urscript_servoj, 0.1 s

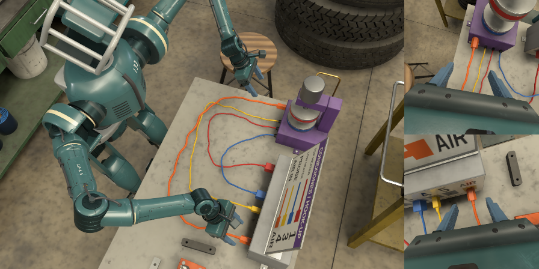R joints 106 38 -122 88 -102 47 -128, 626 -215 109, 53 5 -85, 10 -100 0, 64. L joints -27 124 14 126 70 -44 75, 461 333 149, 53 7 -84, 14 -99 0, 80. Torso joints 348. Base. Camera 716 -506 1260, -27 42 -86, 88 47 -4
servoj([1.8587, 0.6631, -2.1244, 1.5319, -1.7777, 0.8146, -2.2282]) # right
rq_move(106) # right
servoj([-0.4723, 2.1592, 0.2426, 2.1954, 1.2212, -0.7748, 1.3026]) # left
rq_move(70) # left
set_torso([0.348])
set_base([0.000, 0.000, 0.0000])

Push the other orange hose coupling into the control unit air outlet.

servoj([1.9408, 0.7560, -2.1292, 1.7067, -1.8126, 0.8784, -2.1629]) # right
rq_move(70) # right
